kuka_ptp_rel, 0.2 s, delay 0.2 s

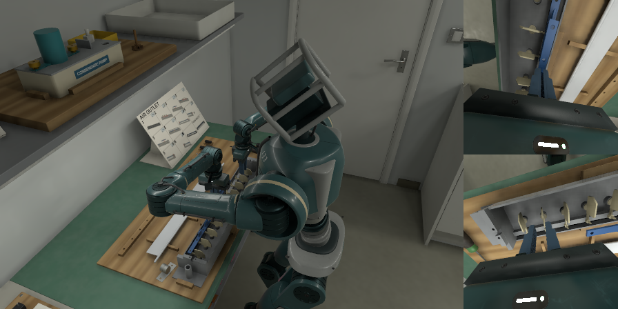R joints 69 72 -85 134 -105 84 -116, 312 -260 909, 0 0 -100, 1 100 0, 19. L joints 87 10 -99 106 84 -82 6, 344 -36 921, 0 0 -100, 100 -1 0, 3. Torso joints 420. Base. Camera -109 844 1828, 32 -75 -58, -93 -37 -3

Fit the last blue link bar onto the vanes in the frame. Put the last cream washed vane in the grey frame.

R: PTP_REL {A1 0.95, A2 5.93, A3 1.84, A4 -1.45, A5 3.29, A6 0.22, A7 -7.47}
R: GRIP(25.8)
L: PTP_REL {A1 -0.79, A2 -7.06, A3 0.72, A4 -7.50, A5 0.47, A6 -0.57, A7 -0.46}
L: GRIP(0.0)
